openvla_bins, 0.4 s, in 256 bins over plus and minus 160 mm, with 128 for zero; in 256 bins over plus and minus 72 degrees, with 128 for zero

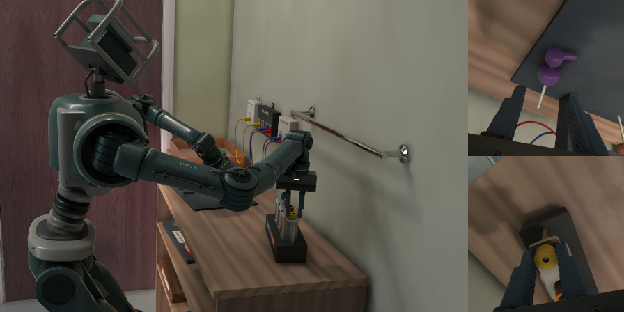R 170 161 1610, -4 97 24, -99 -6 9, 24. L -18 106 2077, 40 72 57, -66 -20 73, 45. Base. Camera 689, 5 -97 -24

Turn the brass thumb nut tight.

127 128 129 127 141 131 33 128 128 128 128 128 128 105 128 128 128
